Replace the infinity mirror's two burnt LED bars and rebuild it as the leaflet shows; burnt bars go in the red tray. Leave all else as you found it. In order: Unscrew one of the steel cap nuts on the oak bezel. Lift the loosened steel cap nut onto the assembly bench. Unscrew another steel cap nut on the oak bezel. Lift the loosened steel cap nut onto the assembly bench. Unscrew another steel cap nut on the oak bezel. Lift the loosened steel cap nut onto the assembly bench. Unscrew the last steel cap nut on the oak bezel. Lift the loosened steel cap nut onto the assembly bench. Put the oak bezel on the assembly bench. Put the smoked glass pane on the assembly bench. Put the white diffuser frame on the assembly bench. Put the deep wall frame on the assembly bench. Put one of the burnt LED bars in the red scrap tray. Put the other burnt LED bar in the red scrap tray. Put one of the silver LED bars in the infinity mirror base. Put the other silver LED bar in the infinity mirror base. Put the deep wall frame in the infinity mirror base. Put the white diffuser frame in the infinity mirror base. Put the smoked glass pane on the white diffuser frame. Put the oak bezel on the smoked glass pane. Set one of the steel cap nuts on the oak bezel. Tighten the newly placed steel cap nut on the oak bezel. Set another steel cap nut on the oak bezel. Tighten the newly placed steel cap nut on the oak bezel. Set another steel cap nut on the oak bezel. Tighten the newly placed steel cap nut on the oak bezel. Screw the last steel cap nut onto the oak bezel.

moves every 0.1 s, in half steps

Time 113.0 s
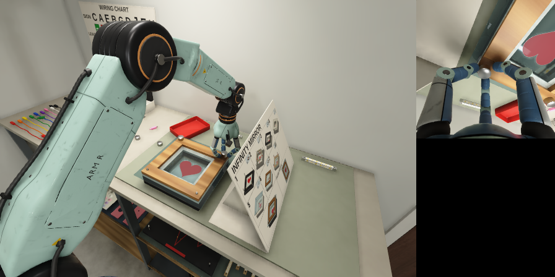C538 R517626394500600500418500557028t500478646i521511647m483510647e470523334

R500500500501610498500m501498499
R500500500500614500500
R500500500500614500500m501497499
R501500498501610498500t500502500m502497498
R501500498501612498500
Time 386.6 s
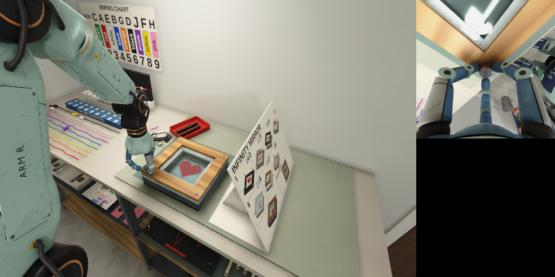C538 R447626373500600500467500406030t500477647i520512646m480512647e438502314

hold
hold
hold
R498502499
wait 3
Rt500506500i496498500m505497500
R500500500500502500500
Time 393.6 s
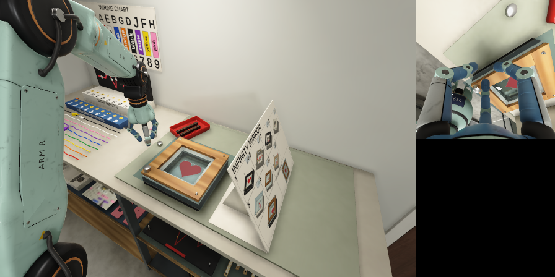C538 R442616401500600499600500501034t500475646i522512646m478512646e437508325

R483520599499400502500
R485522600502398501500
R486524598502398501500
R484526595501400502500
R484530595501400502500
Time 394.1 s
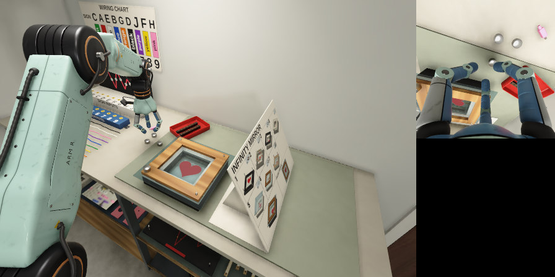C538 R438622428500600499558501582034t500475646i522512646m478512646e436527346

R484534595502398501500
R486542590500398500500
R488552578500402500500
R491558560502416501500
R495552532502442501500
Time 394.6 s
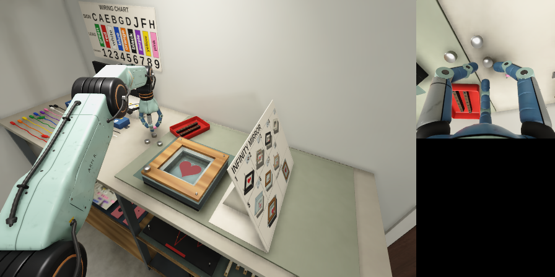C538 R434635448500600499475501597034t500475646i522512646m478512646e435556362

R499538512502466501500
R499518504
hold
hold
R501514502t500502500i498499500m502499500
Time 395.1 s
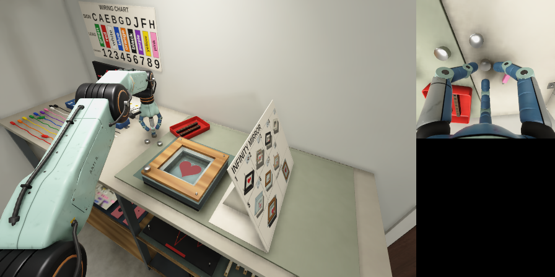C538 R434638449500600500466500594033t500475646i522512646m478512646e435560364

R503528503t500503499i496498499m504498499
R503534503t500501500i499499500m502499500
R500532500t500505499i494496498m506496498
R500520500t500499501i501501501m499501501
Rt500499501i501501501
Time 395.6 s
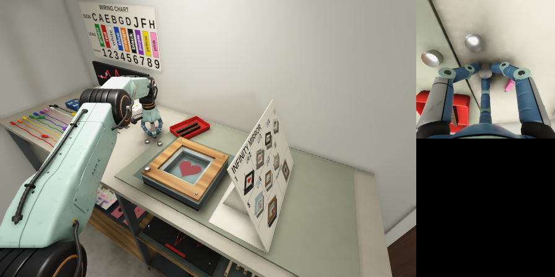C538 R435646449500600500466500594026t500478646i518510646m482510646e435564365

R500502500i503502501
hold
Rt500505500i496498500m504497500
Ri496498500m504497500
Rt500505500i496498500m505497500
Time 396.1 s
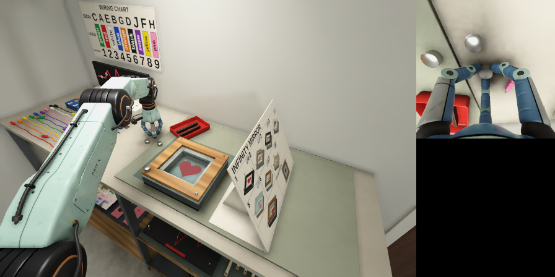C538 R435646449500600500466500594023t500481647i517510647m483510647e435564365

Rt500501500i499500500m501500500
Rt500505498i494497497m506497497
Rt500509496i489493494m511494494
R500498500t500511494i486491492m514492492
R500482500i487492493
R502462501500494500500t500510495
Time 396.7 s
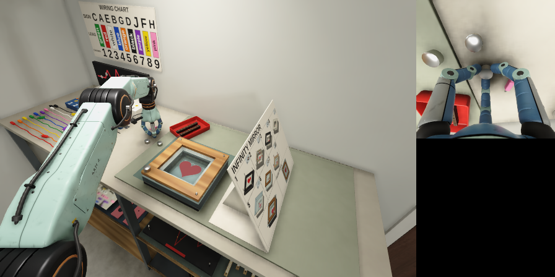C538 R435644449500600500466500594020t500483646i516509646m484509646e435564364

R508440494500464500500
R519428485500432500500
R536426471498410499500
R549434460498402501500
R558442452498400501500
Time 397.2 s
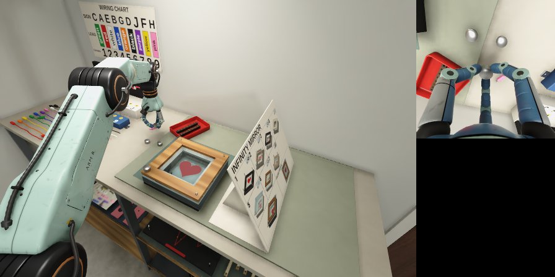C538 R442627444500600501417499556020t500483646i517509646m484509646e438547359

R561448447498398499500
R566454446498398499500
R566458445498400499500
R568462445498398499500
R569468443498396499500
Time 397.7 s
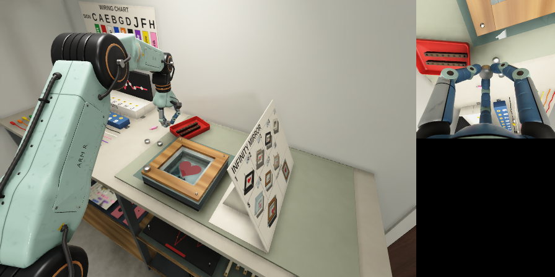C538 R460615429500600501407500464020t500483646i517509646m484509646e445528346

R566488446498400499500
R556510452498410499500i486494494m512492494
R536528471498432499500
R516534488498456499500
R503524497498478499500
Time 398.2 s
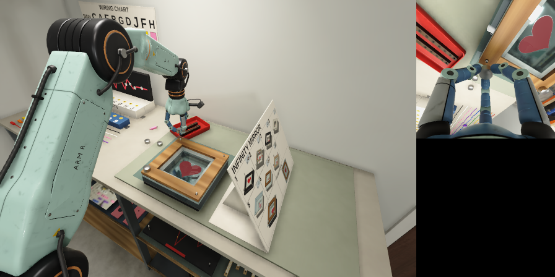C538 R472618419500600500453500412020t500483646i516510646m484509646e450524341

hold
R500500500
hold
R500502500
R501512498
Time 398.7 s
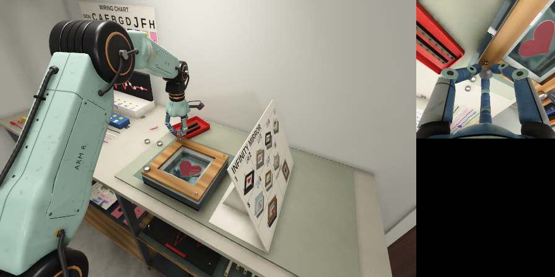C538 R472619419500600500456500410020t500483646i516510646m484509646e450524342

R501524498
R501528498i488492493
R501524498
R501518498
R500514500
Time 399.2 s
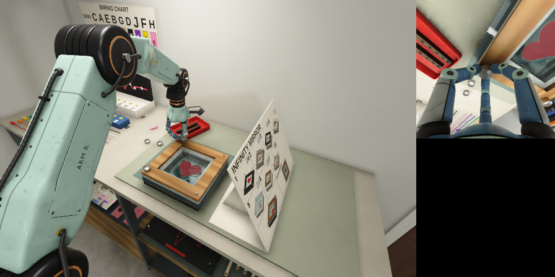C538 R472625418500600500455500410020t500482646i516509646m484509646e451526343

hold
hold
hold
R500502500500516500500t500512495i485492492m516492492
R500502500500536500500t500513494i483491491m518491490
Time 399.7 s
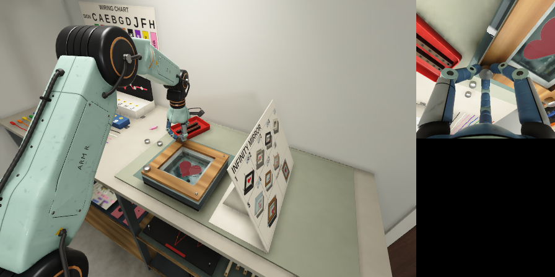C538 R472626418500600500448500415020t500483646i516509646m484509646e451526344

R498502499500570500500t500514493i482491490
R498502499500602500500t500514494m518489490
R498502501501616498500
R498502501501618498500
R498502501502620501500
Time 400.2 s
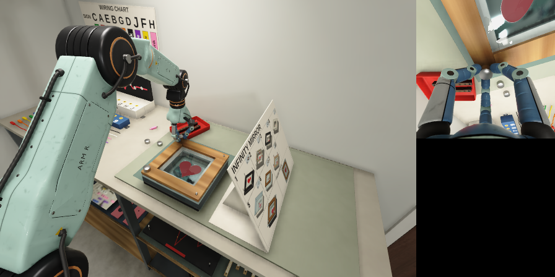C538 R472626418500600500400500494019t500482646i516508646m485509646e451526344

R498502501502620501500
R498502501500620500500
R496502501500618500500
R496502501502618501500
R498502501502618501500
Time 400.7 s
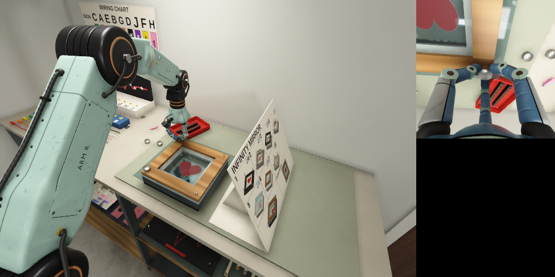C538 R472626418500600500452500588019t500482646i515508645m484508646e451526344

R498500499500616500500
R498500499500618500500
R498502501502618499500
R498500499502620499500
R498500499500620500500
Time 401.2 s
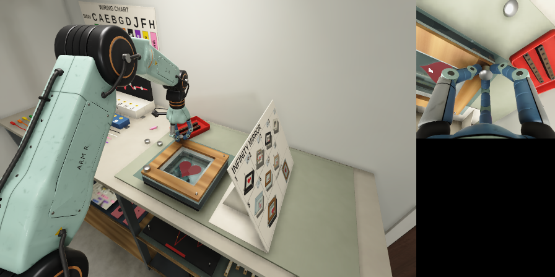C538 R472626418500600500557500582019t500483646i515509645m484509646e451526343

R498502499500620500500
R500500500502618499500
R500500500502618499500
R500502500502618501500
R500502500500618500500i482492491m518488489
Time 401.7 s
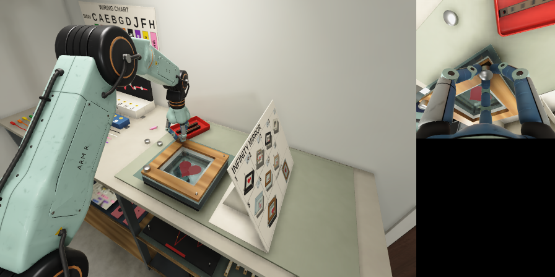C538 R472626418500600500599500485019t500483646i516509646m485509646e451526343

R500500500500620500500
R500500500501618498500
R501502498501618498500
R499502498502618499500
R498500499502618501500
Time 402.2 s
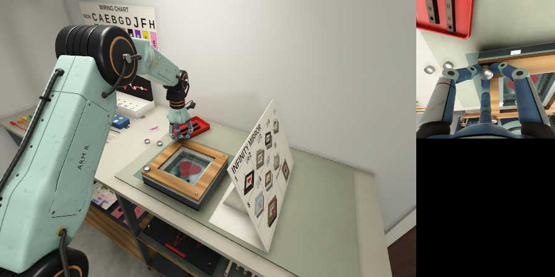C538 R472626418500600501530501405019t500483646i516509646m485509646e451526343

R498500499500610500500
R498502499500570500500
R498500499500524500500
hold
hold
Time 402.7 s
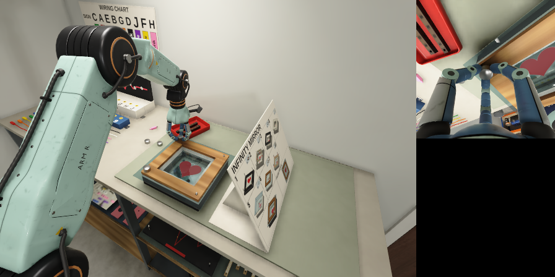C538 R472626418500600500488500401019t500483646i516509646m485509646e451526344

R498502499500496500500t500510495i485495493m513491492
R498502499500486500500t500504498i495498498m505497498
R498500499498448499500t500499500i501500500m499501500
R498500499498408499500t500497500i503501500m498502500
R498502499499390502500t500497500i503501500m497502500
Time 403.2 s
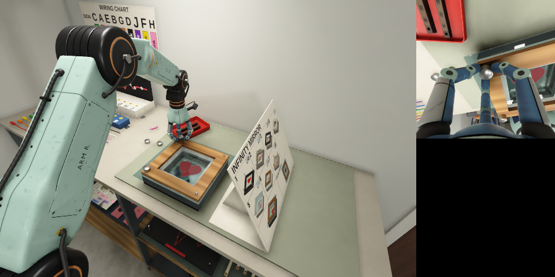C538 R472627418500600500534500406024t500480646i518510646m483510646e451526344

R500500500499388502500i502501500
R500498500500386500500
R500498500500386500500t500499500
R500500500498388501500t500499500
R500500500498388501500t500499500
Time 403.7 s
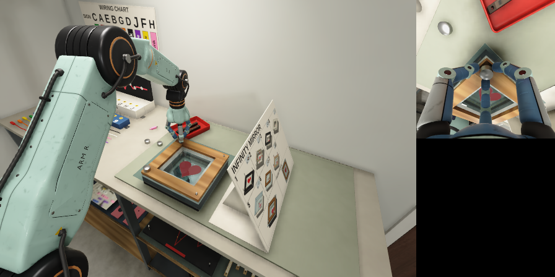C538 R472626418500600500599500484028t500478646i520511646m481511646e451526344

R500500500499388502500t500499500
R500498500500388500500i500501500
R500498500500388500500
R500500500499388502500m499500500
R502500501498388501500
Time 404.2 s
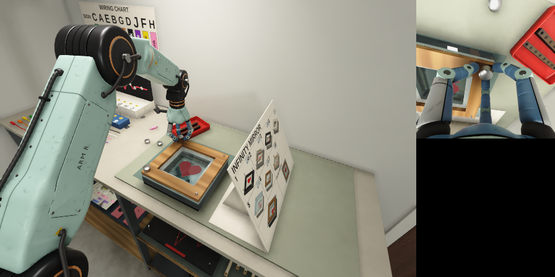C538 R472626418500600500562500578029t500477646i520512646m480511646e451526343

R500500500498390499500
R500500500500390500500
R500500500499388502500
R500500500498386501500
R500500500498390499500
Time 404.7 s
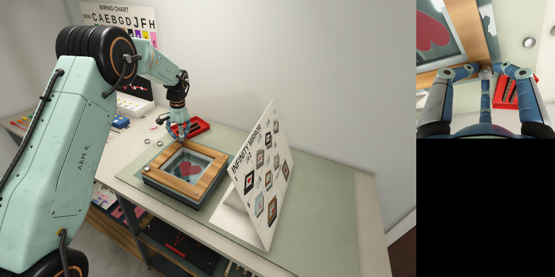C538 R472626418500600500462500593030t500477646i520512646m480511646e451526344

R500498500500390500500
R500498500500388500500
R500500500500388500500
R500500500498388501500
R500500500498388501500
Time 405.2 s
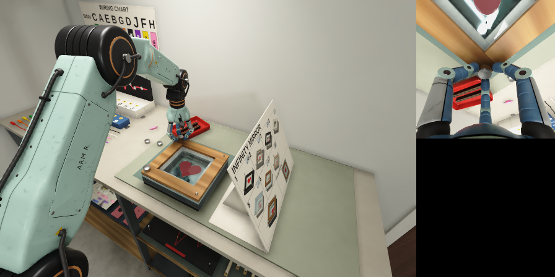C538 R472626418500600500401500514030t500477646i520512646m480511646e451526343

R500500500500388500500
R500500500500388500500
R500498500500388500500
R500500500499386502500
R500500500498396499500
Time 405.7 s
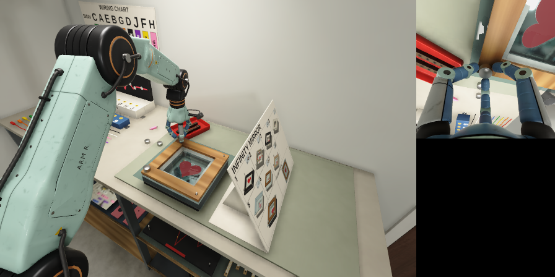C538 R472626418500600500439500421030t500477646i520512646m480511646e451526343

R500500500500434500500
R500498500500476500500
R500500500500496500500
hold
R500500500t500505500i496498500m504498500
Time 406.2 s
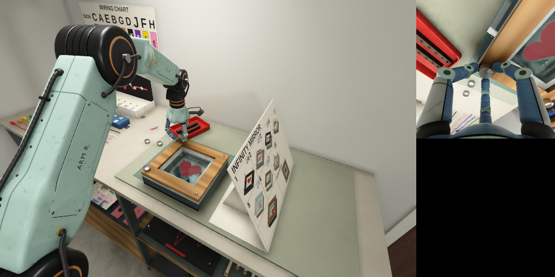C538 R472626418500600500455500410029t500477646i520512646m480511646e451526343

R500500500500502500500
Rt500505500i496498500m504498500
R500500500500504500500t500499500i501500500m504498500
R500500500500514500500i501500500m505498500
R500500500500550500500t500507497i493495497m506497497
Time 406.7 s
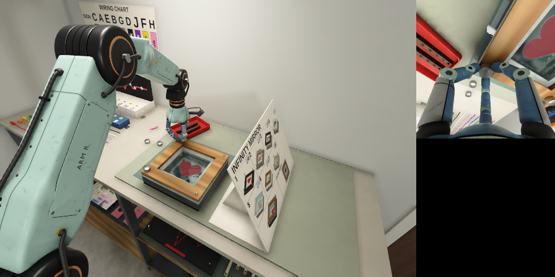C538 R472626418500600500446500416024t500479647i519511647m485509647e451526343

R500500500500590500500t500512495i486492493m512493493
R500500500501608498500i487493494
R501500498501612498500t500512495i486493493m511492493
R501500498502612501500t500513494i485492492m513490492
R501500498502612501500t500515493i483491491m515489490
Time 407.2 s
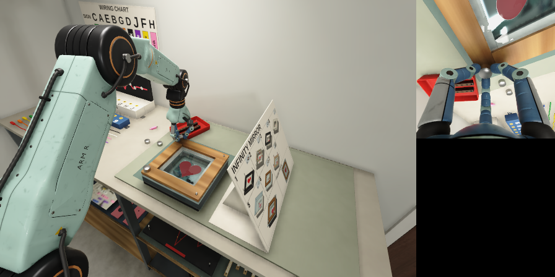C538 R472626418500600501400500500020t500481646i516509646m485509646e451526343

R501500498500612500500t500516492i482490490m517489489
R498500499500612500500
R498498499500614500500
R499498498501612498500
R499500498501612498500
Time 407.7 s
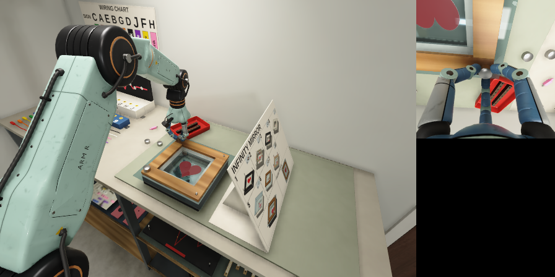C538 R472626418501600500450500587020t500482646i515509646m485509646e451526343

R498498499502612501500
R498498499502614501500
R498500499500612500500
R498500499500610500500
R498498499502612501500
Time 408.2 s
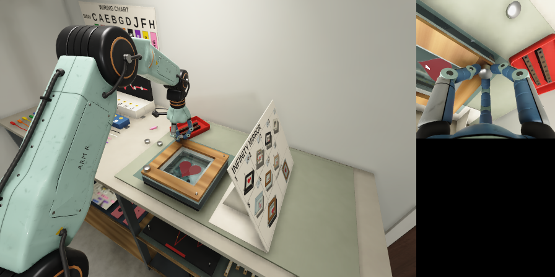C538 R472626418500600500552500586020t500482646i515510646m485509646e451526344

R498498499502614499500
R498498499501610498500
R498498499500612500500
R498500501502610501500
R498500501502612499500
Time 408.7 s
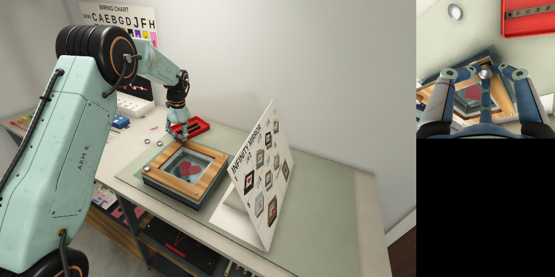C538 R472626418500600500600500498020t500482646i515510646m485509646e451526343

R498498501501612498500
R498498501500612500500m517487489
R498500501502612501500
R498498499502612499500
R498498499501612498500
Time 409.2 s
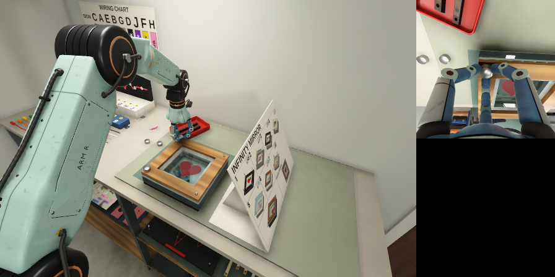C538 R472626418500600500547500412020t500482646i516510646m485509646e451526343

R498500501500612500500
R499498502500602500500
R500498500500566500500
hold
R498498499500504500500
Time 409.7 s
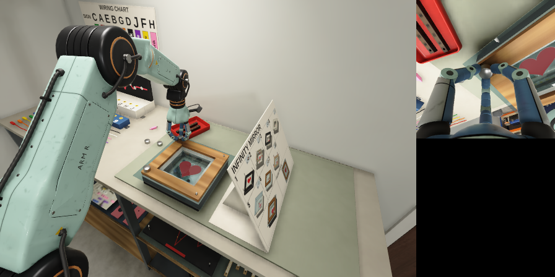C538 R472626418500600500489500401020t500482646i516509646m485509646e451526344

hold
hold
R500500500500496500500t499512495i486493493m513490493
R500500500500486500500t500504499i495497498m504497498
R498498499500450500500t500499500i501500500m499501500
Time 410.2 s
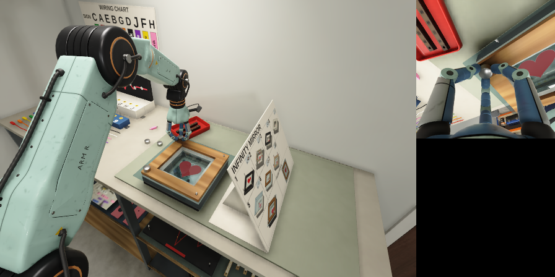C538 R472626418500600500498500400021t500481647i516511646m484509647e451526344

R498500499500410500500t500497500i503501500m498502500
R500500500500392500500
R500500500499388502500m499501500
R500500500499388502500
R500500500500388500500
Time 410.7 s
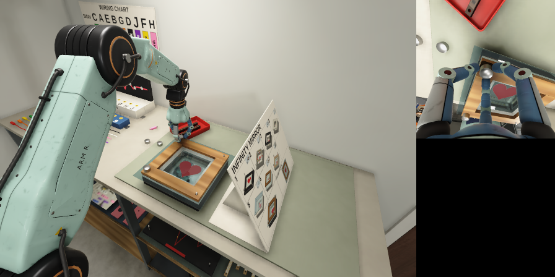C538 R472626418500600500584500445027t500478646i519511646m483511646e451526343

R500500500500388500500
R500500500498388501500
R502500501498388501500
R502500501500388500500
R500500500500386500500
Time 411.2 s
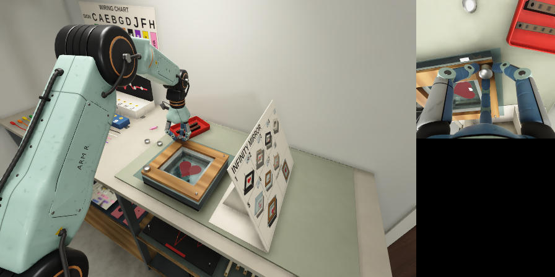C538 R472626418500600501589500545027t500478646i519511646m482511647e451526343

R498500499498388499500
R499500502498388501500
R499500502499388502500
R500500500499388502500
R501500498500388500500m501500499
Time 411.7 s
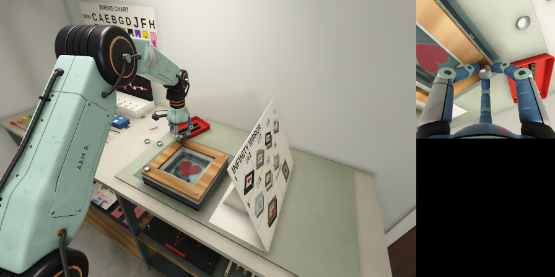C538 R472626418500600500503500600027t500478646i519511646m482511647e451526343

R500500500498390499500
R500500500498390499500
R500500500499388502500
R500500500499386502500
R500500500498390499500
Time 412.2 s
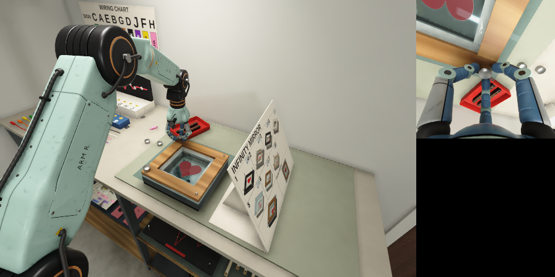C538 R472626418500600500415500553027t500478646i519511646m482511646e451526343

R498500499498388499500
R500500500500388500500
R500500500500388500500
R500500500500388500500m499501501
R500500500498388501500i501500500m498501501
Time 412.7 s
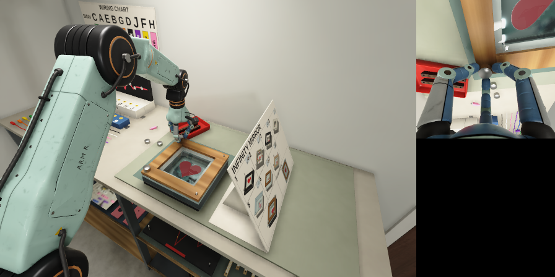C538 R472626418500600500412500453027t500478646i519511646m482511646e451526343

R500500500498388501500t500499500
R500500500500394500500
R500500500500436500500m499500500
R500500500500478500500
hold
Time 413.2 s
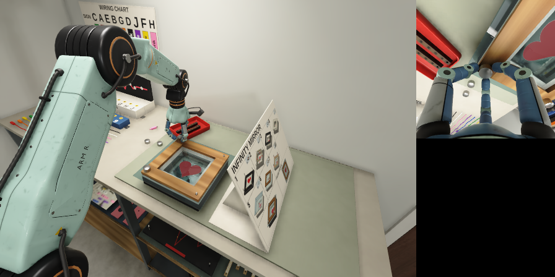C538 R472626418500600500456500410029t500477646i520511646m481512647e451526344

hold
R500500500500502500500t500505500i496498500m504497500
R500500500500504500500
R500500500500504500500t500505500i496498500m504497500
R500500500500512500500t500499500i500500499m505497500
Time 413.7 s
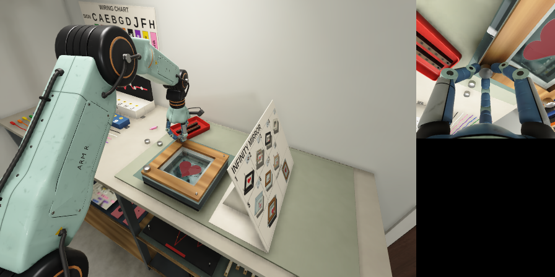C538 R472626418500600500453500412023t500480647i517510647m483510647e451526343

R500500500500550500500t500504498i495497498m505497498
R500500500500590500500t500510496i488493494m511494494
R500500500502608499500t500515493i482490491m516490490
R500500500502610499500t500516492i481490489m517489489
R501498498500612500500
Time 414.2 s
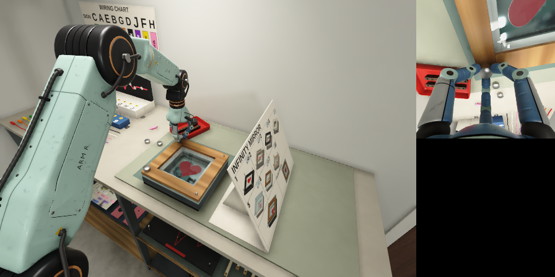C538 R472626418500600501402500479020t500481646i516509646m486509646e451526343

R501498498500612500500
R498498499500614500500i483489490m517489489
R498498499500612500500
R499498498502612501500
R499498498502612499500
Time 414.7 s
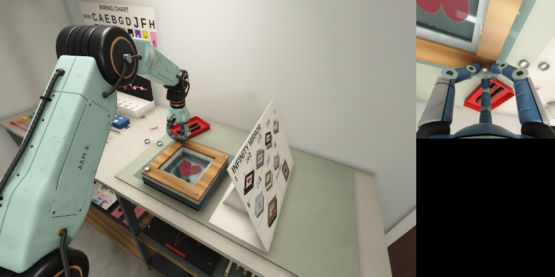C538 R472626418500600501434500575020t500481646i516509646m485509646e451526343

R499498498501614498500
R498498499500612500500
R498498499500612500500
R498498499502610501500
R496498499502612499500
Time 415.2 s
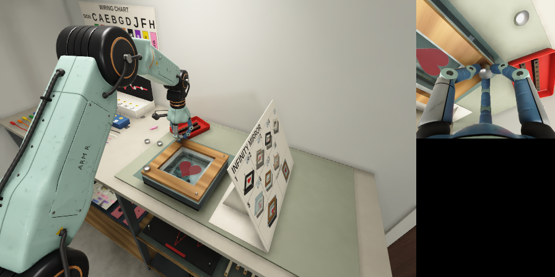C538 R472626418500600500532500595020t500482646i516509646m485509646e451526344

R496498499501612498500
R498498499500612500500m517487489
R498498499502612501500
R498498499502612499500
R498498501502612499500
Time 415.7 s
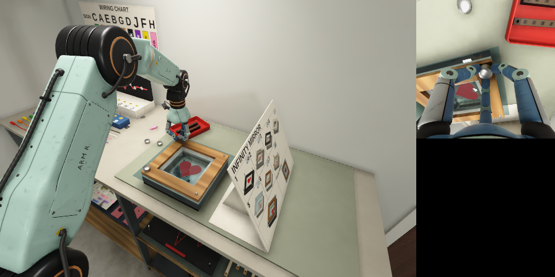C538 R472626418500600500598500519020t500482646i516510646m485509646e451526343

R498498501502610501500
R498498501500612500500
R498498501500614500500
R498498501502614499500
R498498501502612499500i484488490
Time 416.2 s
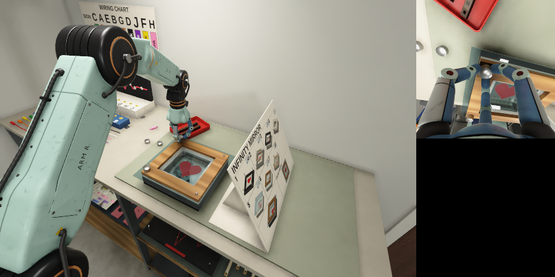C538 R472626418500600500565500424020t500482646i516510646m485509646e451526343

R498498501500612500500
R498498501500612500500
R499498502501604498500
R499498502501564498500
R500498500500524500500
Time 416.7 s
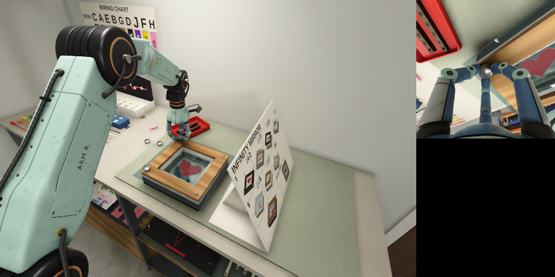C538 R472626418500600500489500401020t500482646i516509646m485509646e451526344

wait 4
R499496502
hold
hold
R500496500502498501500t500511495i487491493m513490492
R500496500502488501500t500504498i496497498m505496497
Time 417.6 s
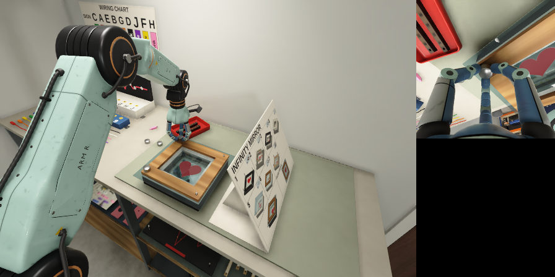C538 R472626418500600500491500400020t500481646i516509646m485509646e451526343

R500496500500450500500t500499500i501500500m499501500
R500498500498410499500t500497500i503501500m498502500
R500498500498390499500m498502500
R500500500499388502500
R500502500499388502500
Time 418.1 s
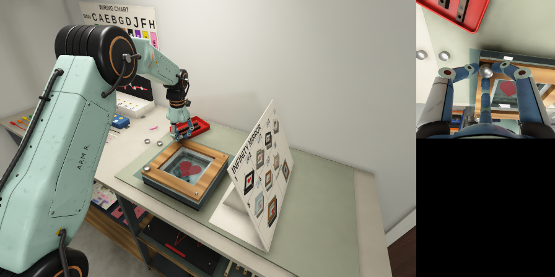C538 R472626418500600500570500429027t500478646i519511646m482511647e451526343

R500502500500388500500m498501500
R500500500500388500500
R500500500498388501500t500499500i500501500
R500500500498390501500i501501500
R500500500500388500500
